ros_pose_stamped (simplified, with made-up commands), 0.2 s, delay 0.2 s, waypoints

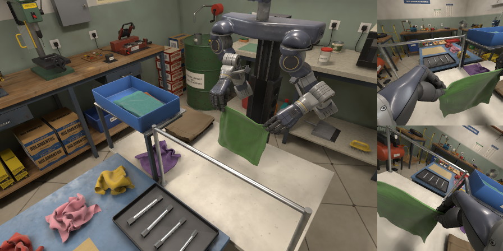R 401 63 281, 13 21 -97, 99 6 14, 0, tips 16 41 124, 22 51 126, 5 49 125, -13 47 122, -28 49 110. L 388 286 280, 15 -58 -80, -99 -6 -14, 0, tips 15 -41 125, 22 -50 126, 4 -49 126, -12 -47 122, -28 -49 109. Base. Camera 1137 610 845, -55 -59 -58, -71 70 -5
right_pose: {position: {x: 0.4014, y: 0.0627, z: 0.2813}, orientation: {x: -0.674, y: -0.728, z: -0.122, w: 0.027}}
right_gripper: {position: 0.0000}
right_thumb: {thumb_x: 0.0157, thumb_y: 0.0407, thumb_z: 0.1243}
right_index: {index_x: 0.0224, index_y: 0.0513, index_z: 0.1260}
right_middle: {middle_x: 0.0048, middle_y: 0.0488, middle_z: 0.1254}
right_ring: {ring_x: -0.0127, ring_y: 0.0468, ring_z: 0.1219}
right_little: {little_x: -0.0279, little_y: 0.0494, little_z: 0.1097}
left_pose: {position: {x: 0.3880, y: 0.2864, z: 0.2799}, orientation: {x: 0.676, y: -0.666, z: 0.270, w: 0.161}}
left_gripper: {position: 0.0000}
left_thumb: {thumb_x: 0.0146, thumb_y: -0.0415, thumb_z: 0.1246}
left_index: {index_x: 0.0222, index_y: -0.0504, index_z: 0.1257}
left_middle: {middle_x: 0.0037, middle_y: -0.0494, middle_z: 0.1261}
left_ring: {ring_x: -0.0124, ring_y: -0.0470, ring_z: 0.1217}
left_little: {little_x: -0.0275, little_y: -0.0486, little_z: 0.1088}
base: {forward: 0.0000, left: 0.0000, turn_left: 0.000}

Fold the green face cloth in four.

right_pose: {position: {x: 0.4006, y: 0.0631, z: 0.2820}, orientation: {x: -0.674, y: -0.728, z: -0.122, w: 0.027}}
right_gripper: {position: 0.0008}
right_thumb: {thumb_x: 0.0208, thumb_y: 0.0801, thumb_z: 0.1011}
right_index: {index_x: 0.0176, index_y: 0.0256, index_z: 0.1129}
right_middle: {middle_x: 0.0049, middle_y: 0.0376, middle_z: 0.1185}
right_ring: {ring_x: -0.0127, ring_y: 0.0467, ring_z: 0.1219}
right_little: {little_x: -0.0279, little_y: 0.0493, little_z: 0.1097}
left_pose: {position: {x: 0.3883, y: 0.2864, z: 0.2797}, orientation: {x: 0.677, y: -0.666, z: 0.270, w: 0.161}}
left_thumb: {thumb_x: 0.0210, thumb_y: -0.0805, thumb_z: 0.1015}
left_index: {index_x: 0.0186, index_y: -0.0266, index_z: 0.1141}
left_middle: {middle_x: 0.0053, middle_y: -0.0372, middle_z: 0.1187}
left_little: {little_x: -0.0271, little_y: -0.0494, little_z: 0.1097}
base: {forward: 0.0001, left: -0.0005, turn_left: 0.000}
